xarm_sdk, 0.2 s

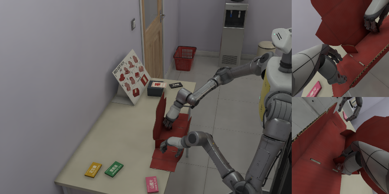R 642 -101 871, 35 -8 -93, 23 97 0, 0, tips 17 43 133, 24 57 135, 6 54 134, -11 51 129. L 570 169 910, 22 -4 -97, -95 23 -23, 54, tips 13 -15 134, 25 -86 136, 7 -86 135, -11 -87 131. Base. Camera 328 1319 2064, 26 -79 -55, -96 -28 -5
right.set_servo_cartesian([641.9, -101.5, 871.5, -180.0, 20.8, 166.7])
right.set_gripper_position(0)
right.move_thumb(17.5, 43.2, 132.8)
right.move_index(24.1, 57.4, 134.8)
right.move_middle(6.4, 53.9, 134.0)
right.move_ring(-11.4, 51.2, 129.3)
left.set_servo_cartesian([569.5, 169.3, 910.0, -167.0, 0.5, -103.6])
left.set_gripper_position(444)
left.move_thumb(12.8, -15.4, 134.1)
left.move_index(24.7, -85.5, 135.6)
left.move_middle(6.6, -86.2, 135.3)
left.move_ring(-11.1, -87.3, 131.2)
base.move(0.0, 0.0, 0.0)

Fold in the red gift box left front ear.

right.set_servo_cartesian([639.4, -101.9, 859.5, -179.4, 20.2, 167.1])
right.move_thumb(21.3, 78.5, 114.2)
right.move_index(20.6, 36.9, 125.4)
right.move_middle(5.7, 44.9, 129.4)
right.move_ring(-11.4, 49.6, 128.5)
left.set_servo_cartesian([538.3, 178.8, 904.0, -168.8, 0.1, -112.6])
left.set_gripper_position(446)
left.move_thumb(13.1, -15.1, 134.1)
left.move_index(24.7, -85.7, 135.6)
left.move_middle(6.3, -86.6, 135.5)
left.move_ring(-11.2, -86.5, 131.2)
